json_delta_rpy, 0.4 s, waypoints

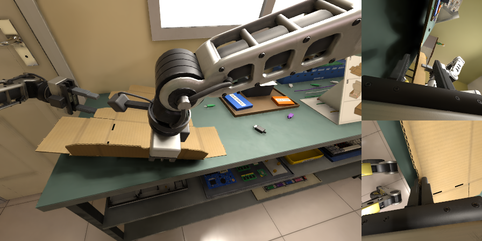R 326 86 856, 16 28 -95, 97 15 21, 3. L 482 329 866, -1 -97 -25, 5 -25 97, 50. Base. Head 6 41. Camera 123 9 1136, 75 8 -66, 10 -99 0

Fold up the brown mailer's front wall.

{"right": {"position": {"x": 1.4, "y": 0.0, "z": -2.9}, "rotation": {"roll": 0.6, "pitch": 0.6, "yaw": -0.4}, "grip": 0.00}, "left": {"position": {"x": 0.4, "y": -64.3, "z": -16.0}, "rotation": {"roll": 0.0, "pitch": -0.1, "yaw": 0.0}}, "head": {"pan": -0.2, "tilt": -0.1}}
